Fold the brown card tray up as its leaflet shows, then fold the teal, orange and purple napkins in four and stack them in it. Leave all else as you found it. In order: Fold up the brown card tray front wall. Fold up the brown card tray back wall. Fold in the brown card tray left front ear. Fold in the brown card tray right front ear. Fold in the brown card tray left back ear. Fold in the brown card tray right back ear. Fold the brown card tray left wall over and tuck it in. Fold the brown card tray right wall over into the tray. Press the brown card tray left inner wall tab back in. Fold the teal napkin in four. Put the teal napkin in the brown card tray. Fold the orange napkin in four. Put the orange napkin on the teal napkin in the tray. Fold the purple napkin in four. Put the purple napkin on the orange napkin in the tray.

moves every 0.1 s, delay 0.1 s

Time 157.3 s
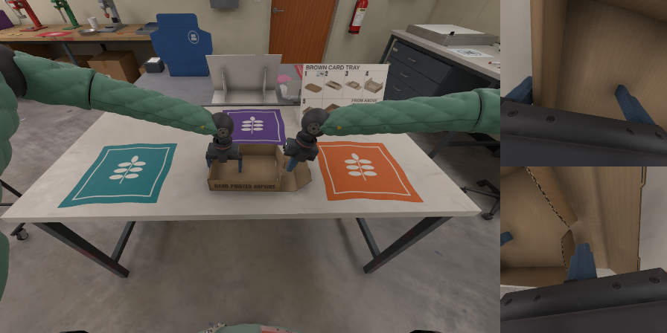C546 R538637382475597501597525497000e657544324 L475647389498600500600502497109e370534349 E500545

R492498543e475502524
R480498530e473502525
R473499516
R472499505
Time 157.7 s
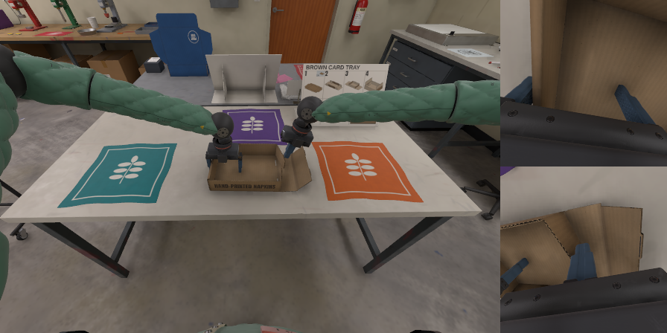C546 R536637399476597500597524497000e649544332 L475647388498600500600502497108e370533348 E500545

R473498501
R476498503
R477499508
R481499513
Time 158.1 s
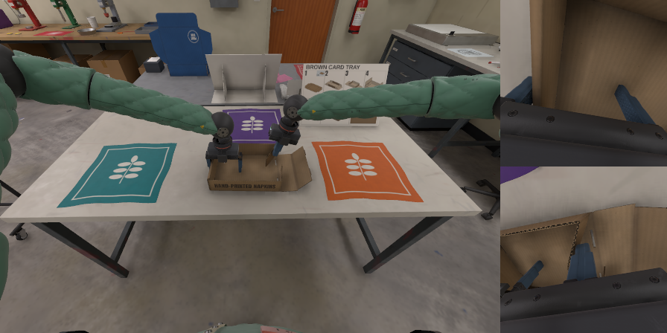C546 R525637402476597501597524497000e641544339 L475647388498600500600502497109e371533348 E500545

R485498515
R492498509
hold
hold
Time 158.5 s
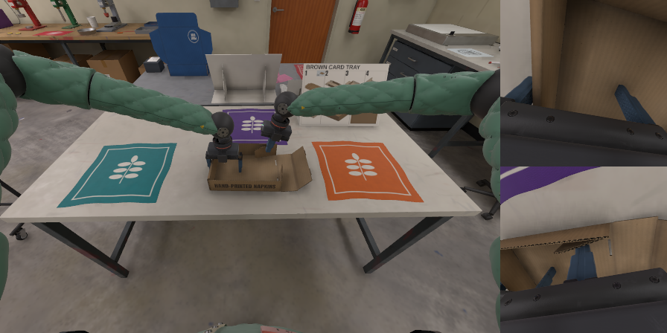C546 R519637407476597501597524497000e635545343 L475647388498600500600502497109e371533348 E500545

hold
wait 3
R501499500
hold
hold
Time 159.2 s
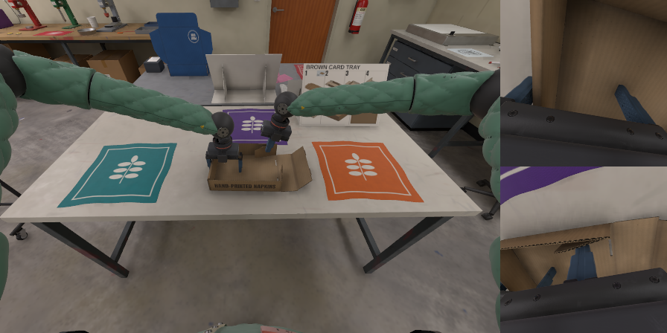C546 R519637407476597501597524497000e635545343 L475647388498600500600502497109e371533348 E500545

hold
hold
R509499488e506500496
R520499479e517498488
